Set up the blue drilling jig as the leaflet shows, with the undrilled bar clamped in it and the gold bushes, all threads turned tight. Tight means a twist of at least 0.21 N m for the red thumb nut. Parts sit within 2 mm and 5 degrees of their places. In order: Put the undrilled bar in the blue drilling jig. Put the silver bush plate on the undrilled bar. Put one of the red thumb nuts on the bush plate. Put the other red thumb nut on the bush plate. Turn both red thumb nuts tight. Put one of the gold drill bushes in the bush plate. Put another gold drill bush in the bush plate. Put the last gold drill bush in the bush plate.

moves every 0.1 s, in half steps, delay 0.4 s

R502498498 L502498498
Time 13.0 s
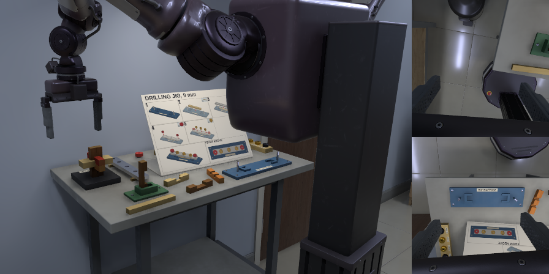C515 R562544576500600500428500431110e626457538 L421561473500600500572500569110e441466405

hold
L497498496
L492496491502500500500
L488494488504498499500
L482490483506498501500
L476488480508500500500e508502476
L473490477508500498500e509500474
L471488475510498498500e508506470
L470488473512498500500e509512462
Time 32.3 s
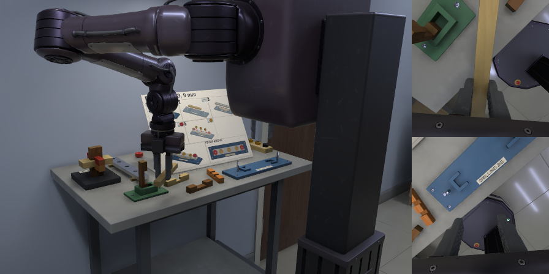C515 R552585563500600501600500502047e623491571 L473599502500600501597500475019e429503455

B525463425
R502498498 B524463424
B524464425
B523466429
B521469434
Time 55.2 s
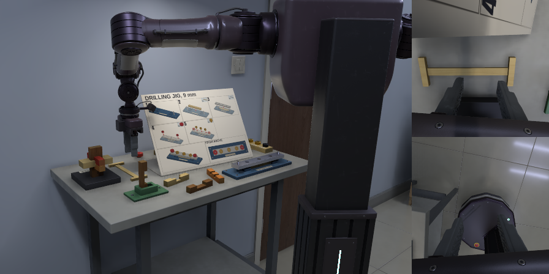C515 R644585589500600500581500442047e703491554 L432602566501600500556499417046e450501505

L509500590500502502500
L543500583500502502500e523504577
L569500570e519498555
L574508557502502502500
L563526543
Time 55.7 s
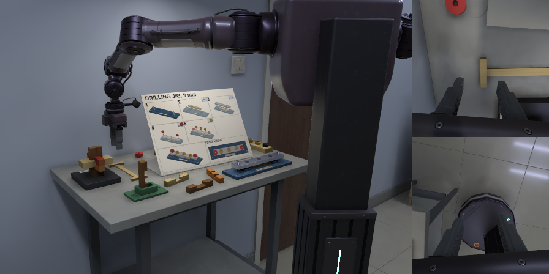C515 R644585589500600500581500442047e704491554 L418603590501600500555499416046e452503533

L542538527
L518542511500500500500
L506532501
hold
L502500498
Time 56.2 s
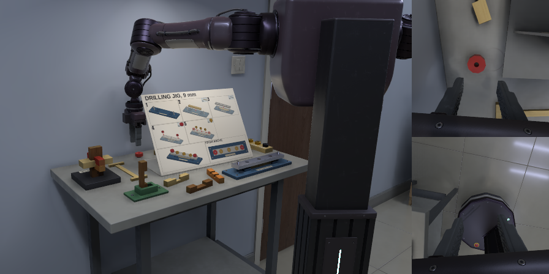C515 R644585589500600500581500442047e704491554 L434608607500600500553500415046e457505544

hold
hold
hold
hold
L504496497
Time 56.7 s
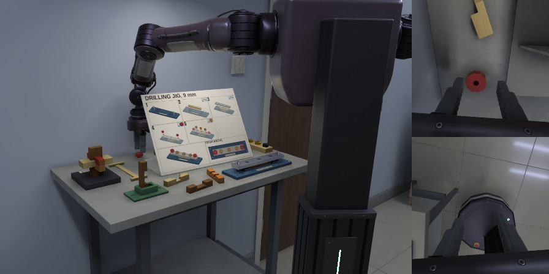C515 R644585589500600500581500442047e704491554 L435613608500600500553500415046e458507546

hold
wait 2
L496508501
L493520503500502500500
L496526501
L500522498
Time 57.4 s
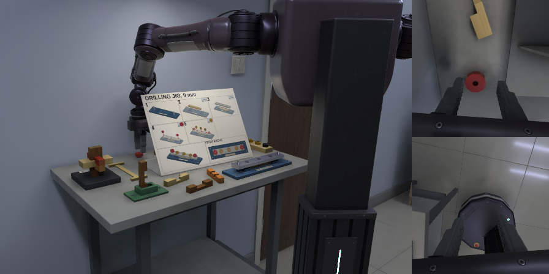C515 R644585589500600500581500442047e704491554 L436613608500600500553500415046e457507546

L504512497
hold
hold
L502496498500500500460
L502498498500500500460
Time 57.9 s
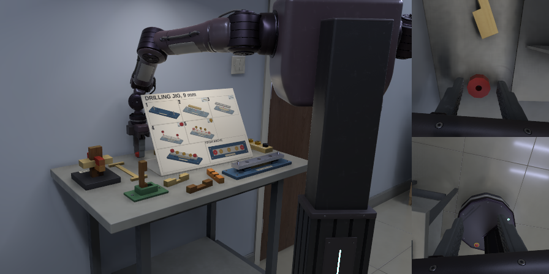C515 R644585589500600500581500442047e704491554 L434619608500600500552500415046e460510549

L502498498500500500460
hold
hold
L502498498500500500464
hold
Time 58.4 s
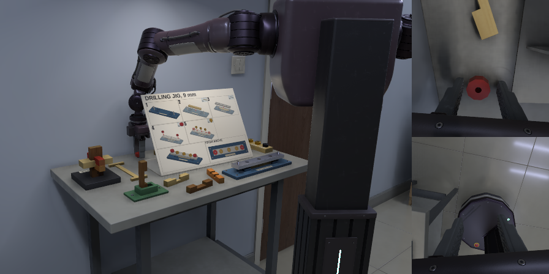C515 R644585589500600500581500442047e704491554 L435619608500600500553500415046e460510549

hold
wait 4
L503476495
L502454489
L488444478
L470448463
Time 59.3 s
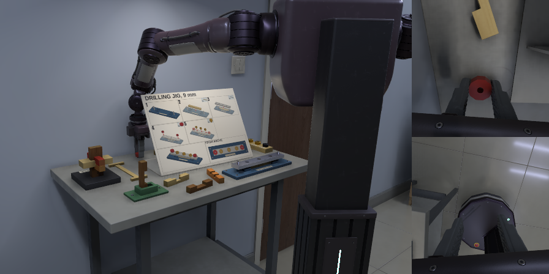C515 R644585589500600500581500442047e704491554 L434619608500600500553500415029e460510549

L447466449
L431486436
L440494420
L464492407
L501484402
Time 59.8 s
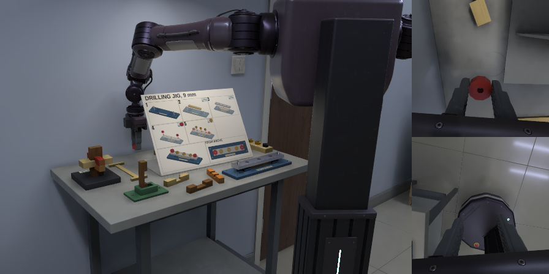C515 R644585589500600500581500442047e704491554 L430608603500600500552500415029e455504540

L536478401
L555476406
L564478410
Re499498504 L567480416e513502400
L567482416e521506400
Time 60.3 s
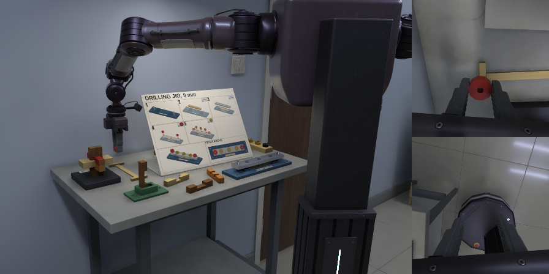C515 R643585589500600500581500442047e704491554 L421605579500600500552500415029e450502515

L573482423
L580480429
L592482452
Re498502502 L603488476e510484478
L605492504e494488513
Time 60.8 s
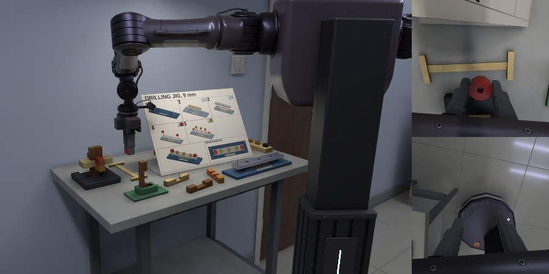C515 R644585589500600500581500442047e703491554 L439600556500600500553500415029e454502487

L605496525e481498540
L601498537e473506562
L600498542e473510581
L600498542
L600496542
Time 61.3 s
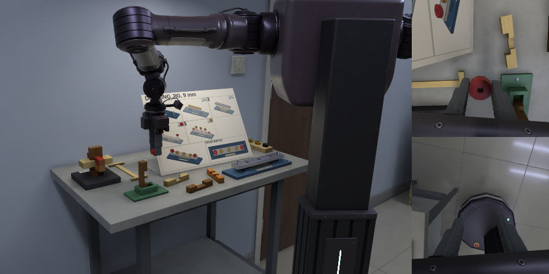C515 R644585589500600500581500442047e703491554 L465596549500600500553500415029e456500483

L600498542
L600498542
L600498542
L598498542e532498643
L598498542
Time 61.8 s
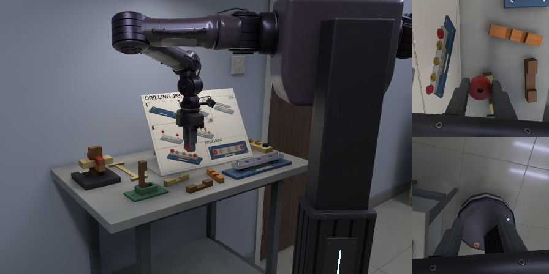C515 R644585589500600500581500442047e704491554 L492596561500600500552500415029e450501511

L598496544
L602498541e571502623
L600498542e579496611
L598496542e589484601
L600496542e595480592
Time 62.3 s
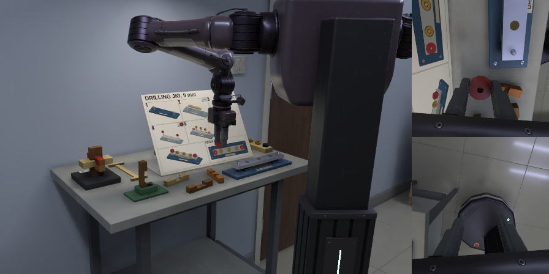C515 R644585589500600500581500442047e704491554 L519596574500600500552500415029e458502548

L598498542e598490577
L598498542
L593498539
L587498538
L567498530
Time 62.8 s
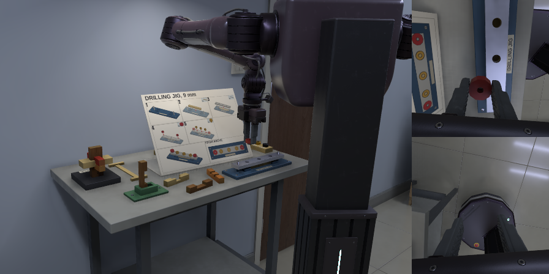C515 R644585589500600500581500442047e704491554 L546596587500600500553500415029e483499575

Re497500505 L544498518e550490517
L520498506e526482509
L502498500e509492502
L498498498
hold
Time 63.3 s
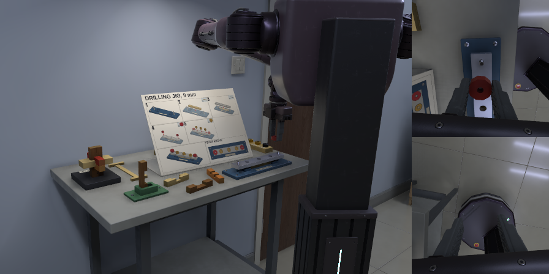C515 R644586589500600500581500442047e704491554 L569596597500600499553500415029e503500585

hold
hold
L497500496
L495500497
hold
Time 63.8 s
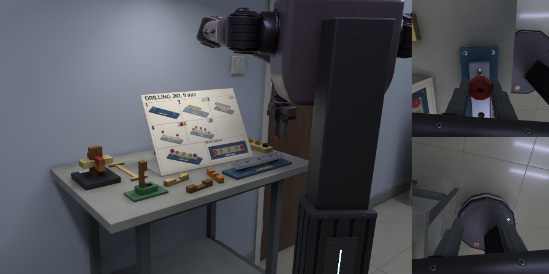C515 R644585589500600500581500442047e704491554 L571595598500600500553500415029e504498585

hold
hold
L498516498
L498534498
L497542496
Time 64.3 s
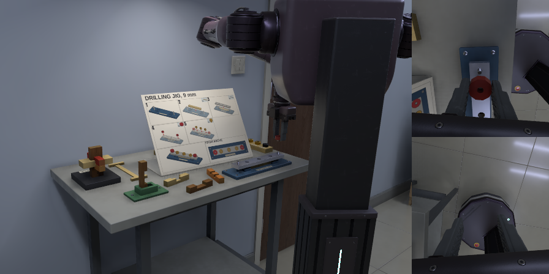C515 R644585589500600500581500442047e704491554 L570596598500600500552500415029e503498585

L500540498
L498530498
L498518498
L498512498
L499512496
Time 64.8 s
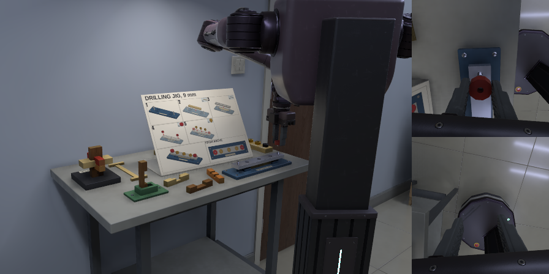C515 R644585589500600500581500442047e704491554 L570603598500600500552500415029e505503585

hold
hold
L499502496500500500512
hold
hold
